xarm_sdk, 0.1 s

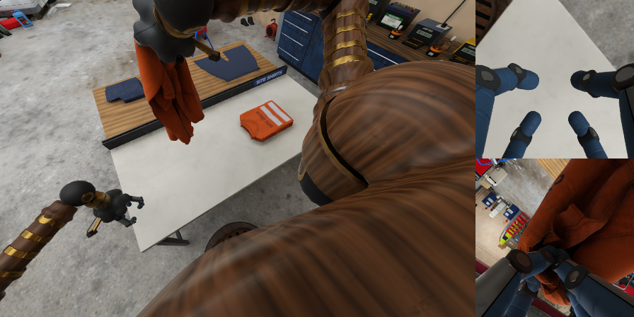R 622 -141 739, 86 0 -50, 0 100 0, 7, tips 0 -8 181, 4 3 181, -4 18 180, -24 -1 173. L 500 300 179, -1 0 -100, 0 100 0, 59, tips 0 40 179, 39 0 179, 0 -39 179, -39 0 179. Base. Head -34 60. Camera 91 -36 959, 41 -28 -87, -56 -83 0
right.set_servo_cartesian([622.1, -140.6, 738.6, 180.0, 59.8, -179.9])
right.set_gripper_position(29)
right.move_thumb(0.0, -8.3, 180.8)
right.move_index(4.4, 2.7, 181.1)
right.move_middle(-4.5, 18.0, 180.1)
right.move_ring(-23.7, -0.9, 173.1)
left.set_servo_cartesian([499.7, 300.4, 178.6, -180.0, -0.3, 180.0])
left.set_gripper_position(259)
left.move_thumb(0.0, 39.7, 179.1)
left.move_index(39.3, 0.0, 178.7)
left.move_middle(0.0, -39.3, 178.7)
left.move_ring(-39.3, 0.0, 178.7)
base.move(0.0, 0.0, 0.0)
head.move(-34.0, 60.5)

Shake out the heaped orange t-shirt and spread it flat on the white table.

right.set_servo_cartesian([606.0, -136.5, 731.3, 180.0, 57.9, -179.9])
right.set_gripper_position(0)
right.move_thumb(0.0, 26.6, 154.9)
right.move_index(-45.6, 0.3, 140.1)
right.move_middle(0.3, -29.1, 143.0)
right.move_ring(2.8, -0.5, 155.8)
left.set_servo_cartesian([500.0, 300.2, 178.5, -180.0, -0.3, 180.0])
left.set_gripper_position(260)
left.move_index(39.5, 0.0, 178.7)
left.move_middle(0.0, -39.5, 178.7)
left.move_ring(-39.5, 0.0, 178.7)
